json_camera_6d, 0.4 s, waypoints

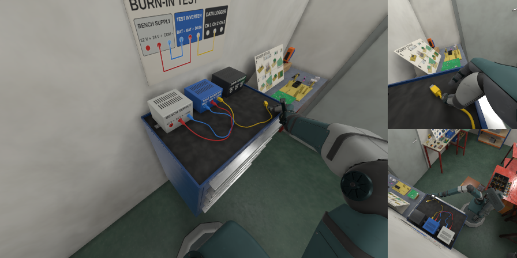R 427 -118 702, -30 -27 92, 94 -26 23, 12, tips 16 28 123, 16 65 124, 6 43 74. Base. Head 55 50. Camera 1441, 0 -64 -77
{"arm": {"position": [0.427, -0.118, 0.702], "rotation": [-0.181, -0.927, -0.328, 0.938, -0.263, 0.226], "gripper": 0.012, "thumb": [0.016, 0.028, 0.123], "index": [0.016, 0.065, 0.124], "middle": [0.006, 0.043, 0.074]}, "base": [0.000, 0.000, 0.000], "head": [0.960, 0.871]}

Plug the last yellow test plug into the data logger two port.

{"arm": {"position": [0.424, -0.126, 0.708], "rotation": [-0.185, -0.926, -0.329, 0.936, -0.268, 0.230], "gripper": 0.016, "thumb": [0.015, 0.024, 0.124], "index": [0.016, 0.068, 0.125], "middle": [0.006, 0.043, 0.075]}, "base": [0.000, 0.000, 0.000], "head": [0.958, 0.871]}
